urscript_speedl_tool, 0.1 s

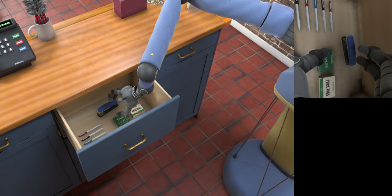R -148 1194 888, -59 79 16, -39 -45 80, 63, tips 0 -44 176, 15 42 178, -15 42 178. Camera 1339, 1 78 62, 100 -1 0

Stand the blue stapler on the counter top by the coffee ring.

speedl(in_tool([-0.067, 0.083, 0.061, 0.00, 0.00, 0.00]), a=5)
rq_move(148)
set_thumb([0.000, 0.000, 0.000])
set_index([0.000, 0.000, 0.000])
set_middle([0.000, 0.000, 0.000])
